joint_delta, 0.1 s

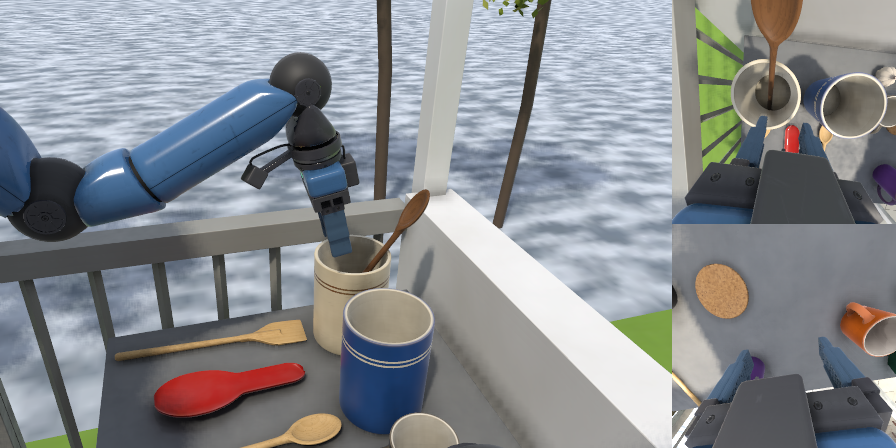R joints 8 23 88 0 -111 -8, 561 -286 141, 0 0 -100, 0 -100 0, 94. L joints 1 31 88 0 -105 -4, 645 227 215, 23 0 -97, -5 -100 -2, 47. Torso joints 782. Base. Camera 457 -391 585, 25 84 -48, 96 -27 3

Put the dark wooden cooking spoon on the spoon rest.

R500500499500500500500 L518548442509552481500 B500500500
